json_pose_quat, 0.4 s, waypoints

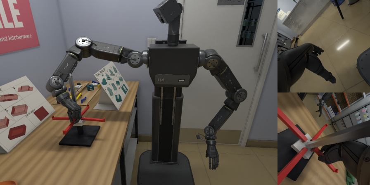R 359 -499 931, 26 -8 -96, 0 100 -8, 8, tips 13 27 105, 18 48 105, 3 48 105, -8 34 55, -18 33 50. L 171 268 523, 0 0 -100, -100 0 0, 81, tips 13 10 103, 18 -89 104, 3 -90 105, -11 -90 102, -24 -88 86. Base. Camera 1038 -104 1386, -91 -9 -39, -9 100 -2
{"right": {"position": [0.359, -0.499, 0.931], "rotation": [0.131, -0.006, 0.990, -0.042], "gripper": 0.008, "thumb": [0.013, 0.027, 0.105], "index": [0.018, 0.048, 0.105], "middle": [0.003, 0.048, 0.105], "ring": [-0.008, 0.034, 0.055], "little": [-0.018, 0.033, 0.050]}, "left": {"position": [0.171, 0.268, 0.523], "rotation": [0.001, 0.707, -0.707, 0.000], "gripper": 0.081, "thumb": [0.013, 0.010, 0.103], "index": [0.018, -0.089, 0.104], "middle": [0.003, -0.090, 0.105], "ring": [-0.011, -0.090, 0.102], "little": [-0.024, -0.088, 0.086]}, "base": [0.000, 0.000, 0.000]}

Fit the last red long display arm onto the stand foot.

{"right": {"position": [0.359, -0.499, 0.921], "gripper": 0.000, "thumb": [0.013, 0.040, 0.101], "index": [0.018, 0.041, 0.103], "middle": [0.004, 0.043, 0.103], "ring": [-0.008, 0.034, 0.056], "little": [-0.018, 0.033, 0.051]}, "left": {"position": [0.171, 0.269, 0.522]}}
